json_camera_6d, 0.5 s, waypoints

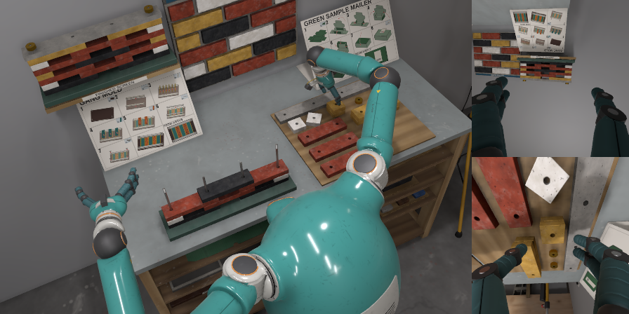R 378 -244 1877, 39 49 78, -40 -67 63, 73, tips 0 -46 146, 12 44 147, -12 44 146. L -338 69 1254, -25 -53 81, -96 28 -11, 126, tips 0 75 145, 12 -74 147, -12 -74 147. Base. Camera 1421, -10 -65 -76
{"right": {"position": [0.378, -0.244, 1.877], "rotation": [-0.829, 0.554, 0.069, -0.397, -0.672, 0.625], "gripper": 0.073, "thumb": [0.000, -0.046, 0.146], "index": [0.012, 0.044, 0.147], "middle": [-0.012, 0.044, 0.146]}, "left": {"position": [-0.338, 0.069, 1.254], "rotation": [0.166, 0.799, 0.578, -0.955, 0.276, -0.108], "gripper": 0.126, "thumb": [0.000, 0.075, 0.145], "index": [0.012, -0.074, 0.147], "middle": [-0.012, -0.074, 0.147]}, "base": [0.000, 0.000, 0.000]}

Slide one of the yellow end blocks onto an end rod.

{"right": {"position": [0.390, -0.249, 1.888], "rotation": [-0.822, 0.563, 0.081, -0.401, -0.675, 0.620], "gripper": 0.073, "thumb": [0.000, -0.045, 0.146], "index": [0.012, 0.045, 0.147], "middle": [-0.012, 0.045, 0.146]}, "left": {"position": [-0.338, 0.069, 1.254], "rotation": [0.166, 0.799, 0.578, -0.955, 0.276, -0.108], "gripper": 0.126, "thumb": [0.000, 0.075, 0.145], "index": [0.012, -0.074, 0.147], "middle": [-0.012, -0.074, 0.147]}, "base": [0.000, 0.000, 0.000]}
